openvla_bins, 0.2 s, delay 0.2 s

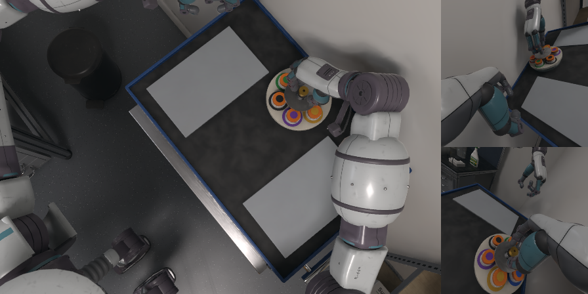R 214 -142 970, 1 15 99, -65 -75 12, 28, tips 21 34 153, 33 83 155, 9 83 154. L -31 -339 957, 0 16 99, -100 7 -1, 25, tips 24 -27 133, 25 -90 135, 9 -54 93. Base. Camera 1042, 0 -17 -99

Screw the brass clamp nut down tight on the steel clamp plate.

128 128 128 128 128 128 62 128 128 128 128 128 128 128 128 128 128 128 128 128 128 128 53 128 128 128 128 128 128 128 128 128 128 128 128
